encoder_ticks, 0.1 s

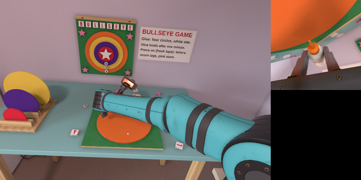R joints -54 -4 119 -63 63 116, 541 362 79, 78 -28 -55, 44 88 18, 35. Camera -145 188 600, 84 18 -52, 25 -96 8
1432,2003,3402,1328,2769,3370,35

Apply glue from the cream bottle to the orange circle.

1506,2132,3229,1505,2953,3408,1
